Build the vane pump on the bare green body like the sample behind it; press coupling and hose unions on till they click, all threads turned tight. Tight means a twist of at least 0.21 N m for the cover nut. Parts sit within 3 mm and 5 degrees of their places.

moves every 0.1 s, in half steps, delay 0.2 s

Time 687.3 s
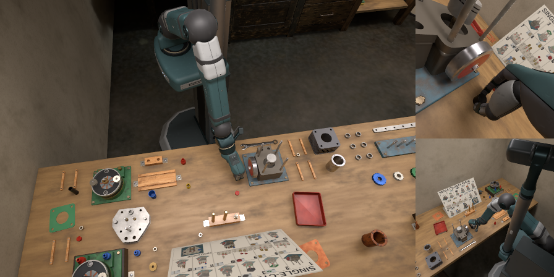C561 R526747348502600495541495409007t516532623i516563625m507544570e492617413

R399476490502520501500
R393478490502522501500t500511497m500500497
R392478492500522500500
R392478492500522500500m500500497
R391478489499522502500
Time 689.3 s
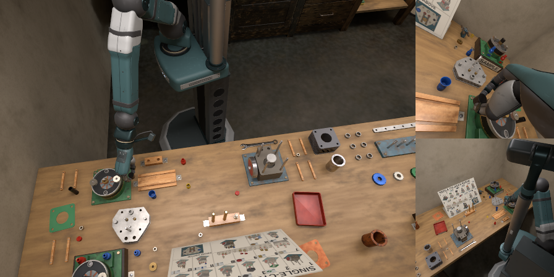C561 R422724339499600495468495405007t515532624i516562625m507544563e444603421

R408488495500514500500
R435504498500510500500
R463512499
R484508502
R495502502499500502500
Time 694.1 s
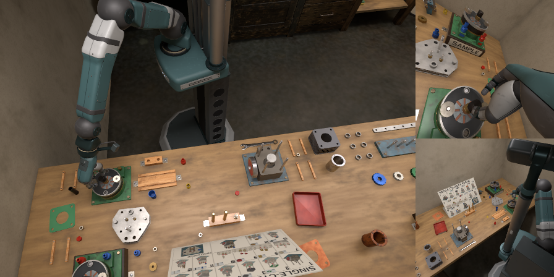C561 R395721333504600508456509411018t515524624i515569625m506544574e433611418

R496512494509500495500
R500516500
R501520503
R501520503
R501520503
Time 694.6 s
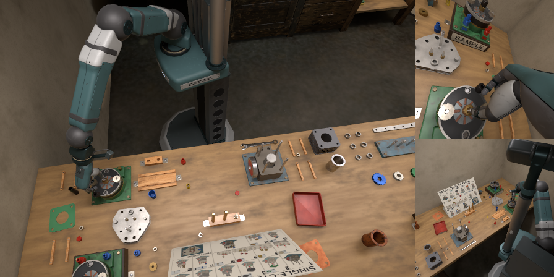C561 R395725332509598518457520412018t515524625i515569625m506544574e431617414

R501520503
R501518503
R501518503t501501499
hold
Rt501501500
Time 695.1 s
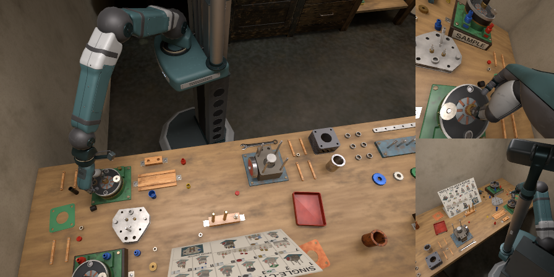C561 R395727332509598518457520412018t515524625i515569625m506544574e431618413

hold
Rt501501501
hold
Rt501502501
hold
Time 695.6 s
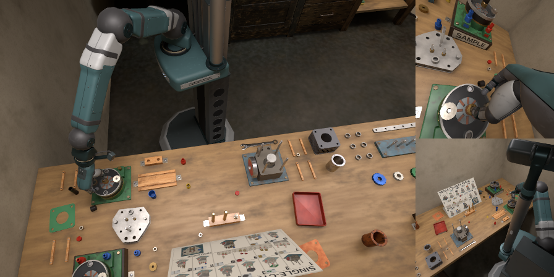C561 R395727332509598518457520412018t515524624i515569625m506544574e431618413

hold
Rt502502500
R501516503
R501498503
R504476502t502501500i500501500
R530466500499490502500t501500501
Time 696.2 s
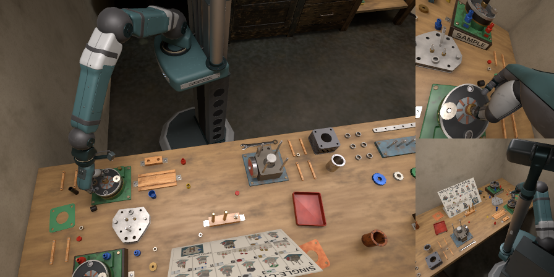C561 R395726332509598519457521412017t515525624i515569625m506544574e431618414

R564466500500480504500t499498500
R591482497502472505500
R605498496504466506500
R611504497503462508500
R613504497503462508500
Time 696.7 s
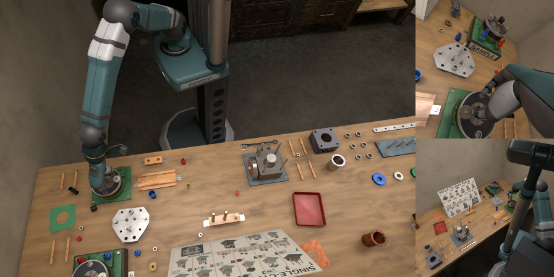C561 R409721332503598520470520407019t515524624i515570625m506544574e437612416

R613506497504464506500
R613506497502464505500
R613506497501464507500
R610504498501464507500
R610506498501464507500
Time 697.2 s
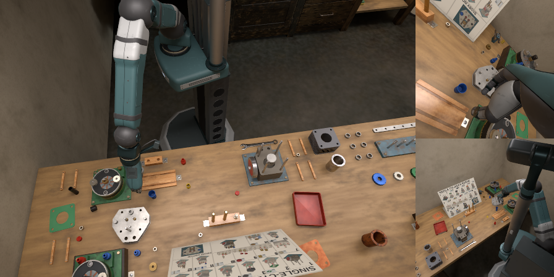C561 R440722331487597521506522403019t515523624i515570625m506544574e453608415

R610506498501464507500
R611504501501462507500
R611504501501462507500
R609506500501464507500
R609506500501464507500
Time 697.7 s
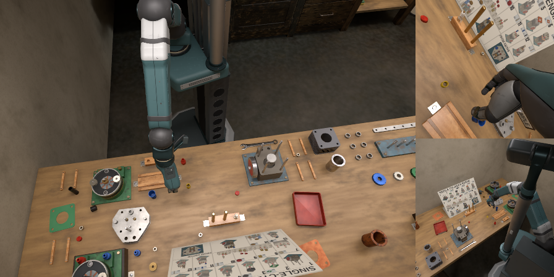C561 R465723331475596516534524409019t515523624i515570625m506544574e463607414

R609504500499464506500
R608504502499464506500
R591504501499470506500
R569504502498478504500
R541502501499488502500
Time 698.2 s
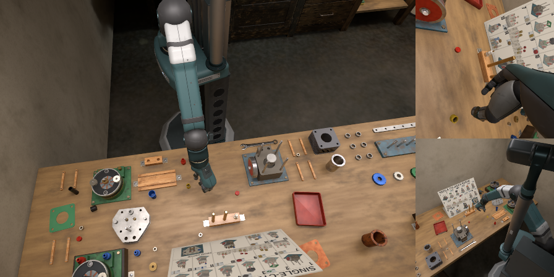C561 R495725330464593505562528427019t515523624i515570625m506544574e478611413

hold
R504500502
hold
hold
B505500497
B516500490
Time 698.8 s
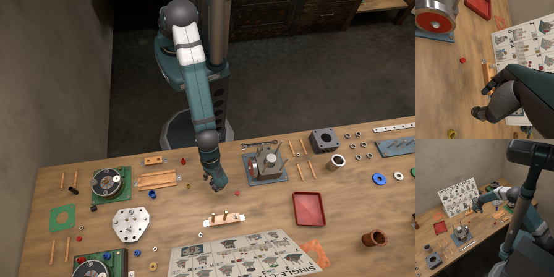C561 R500725330463593503566528430019t515523624i515570625m506544574e480612413

B529500482
B540499475
R496500498 B549499469
B557498465
B562498462
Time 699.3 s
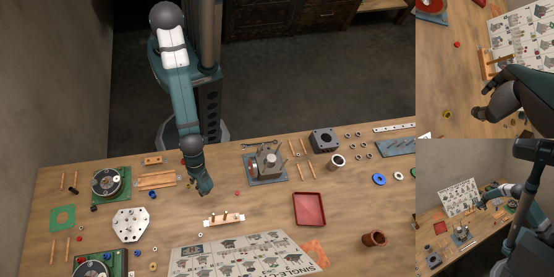C561 R479725324464593505562528427019t515523624i515570625m506544574e460612407

B565498461
B567497461
B565497461
B560498465
B553498470
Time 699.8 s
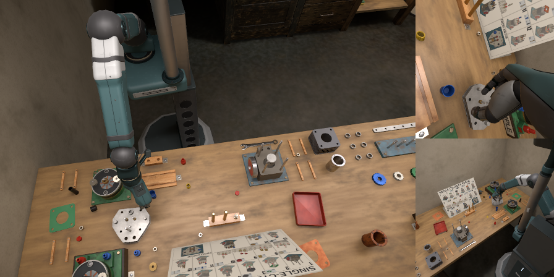C561 R429725315465593510552528419019t515523624i515570625m506544574e425612400

B544499473
B534499479
B523499487
R504498502 B511499494
hold
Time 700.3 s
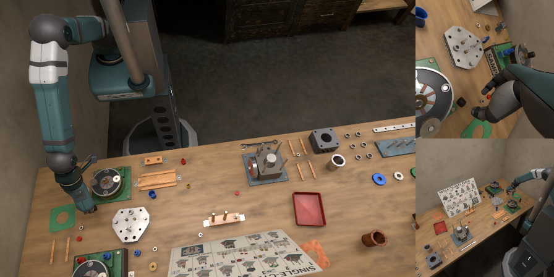C561 R385725313466593514542528414019t515523624i515570625m506544574e391612398

hold
hold
hold
hold
hold
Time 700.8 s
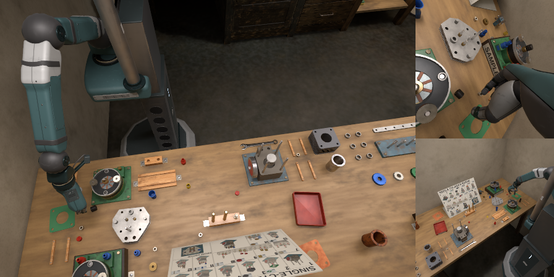C561 R382725313466593514542528414019t515523624i515570625m506544574e388612398

R504530502498500499500i500499500 B500500500
R508562501496498500500t500504500i500497500m500500499
R510584502496498500500t500501500i500501500m500499500
R510586502496498500500i500500501
R508566501t500498500i500501500m500500501
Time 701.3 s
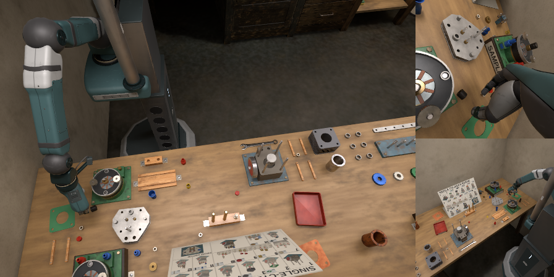C561 R382731313466593513542527413018t515524624i515570625m506544574e388615395

R504542500
R502528501
R499522502
R500512500
hold
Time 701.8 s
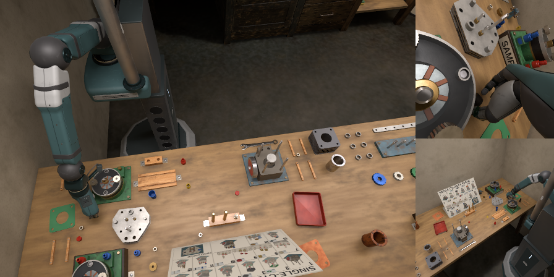C561 R384747313466593511543526413018t515524624i515570625m506543575e388624390

Ri500501501
hold
Rt500501500
R499502502
R499500502t500505500i500496500
Rt500505500
Rt500505500i500495500
Rt500504500i500495500
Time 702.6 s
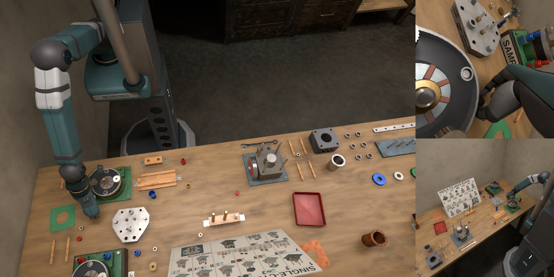C561 R384748313466593510543525413015t515526624i515567625m506543575e388625389

Rt500504500i500495500
Rt500504500i500495500
Rt500504499i500496499m500500499
Rt501509497i502492497m500500497
Rt501513496i502488495
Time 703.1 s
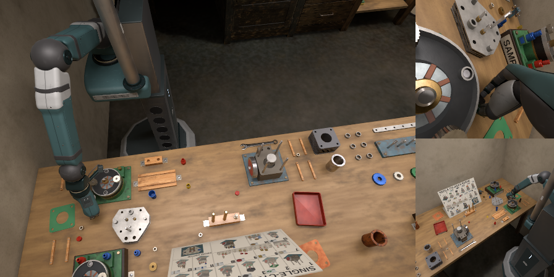C561 R384748313466593510543525413008t515530625i515562626m506543575e388625389

Rm500500497
R500498500t501513496i502488496m500500497
R500492500m500500497
R500486500m500500497
R500482500m500500497
